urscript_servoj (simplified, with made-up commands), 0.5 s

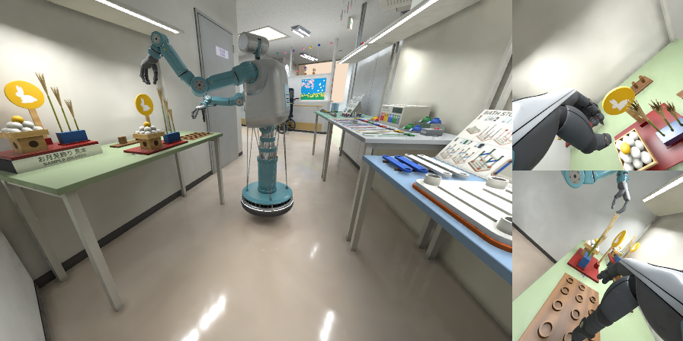R joints 62 -1 -36 47 79 -67 -61, 582 56 876, -5 35 -94, 18 92 34, 96, tips 15 -9 124, 21 103 125, 4 103 125. L joints 69 41 8 82 31 -110 -11, 548 513 1129, 3 4 -100, -100 -9 -4, 27, tips 15 -26 124, 21 -67 126, 5 -68 125. Torso joints 284. Base. Camera -399 1426 1036, 31 -88 -37, -95 -33 -1
right: servoj([1.0887, -0.0105, -0.6260, 0.8187, 1.3861, -1.1776, -1.0573])
right: rq_move(0)
right: set_thumb([0.015, -0.009, 0.124])
right: set_index([0.021, 0.103, 0.125])
right: set_middle([0.004, 0.103, 0.125])
left: servoj([1.2087, 0.7080, 0.1436, 1.4364, 0.5347, -1.9182, -0.1934])
left: rq_move(184)
left: set_thumb([0.015, -0.026, 0.124])
left: set_index([0.021, -0.067, 0.126])
left: set_middle([0.005, -0.068, 0.125])
set_torso([0.284])
set_base([0.000, 0.000, 0.0000])

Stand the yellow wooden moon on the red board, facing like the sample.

right: servoj([1.0873, -0.0087, -0.6271, 0.8265, 1.3842, -1.1779, -1.0518])
right: set_middle([0.004, 0.104, 0.125])
left: servoj([0.7105, 1.0116, 0.4293, 1.8240, 0.9812, -1.9566, 0.0159])
left: set_index([0.021, -0.068, 0.126])
set_base([0.000, 0.000, 0.0002])
